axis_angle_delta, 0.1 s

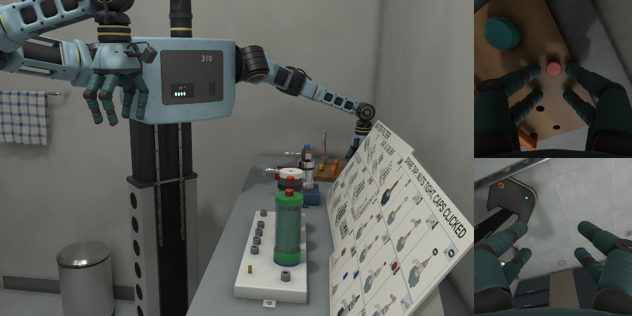R 352 -301 351, -1 0 -100, 45 -89 0, 56, tips 19 -36 131, 19 36 131, -19 36 131, -19 -36 131. L 141 724 34, 0 -1 -100, 99 11 0, 27, tips 19 21 131, 19 -21 131, -19 -21 131, -19 21 131. Base. Camera 1124 -582 464, -79 57 -24, 59 81 0

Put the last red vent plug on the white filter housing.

right position: 0.0 0.0 0.0; gripper: 5.7; thumb: 0.0 0.0 0.0; index: 0.0 0.1 0.0; middle: 0.0 0.0 0.0; ring: 0.0 -0.1 0.0
left position: 0.1 0.1 0.0; rotation: 0.43 -0.90 0.09 0.1; gripper: 2.4; thumb: 0.0 -0.3 0.0; index: 0.0 0.2 0.1; middle: 0.0 0.2 0.0; ring: 0.0 -0.2 0.0
base: 0.0 0.0 0.0
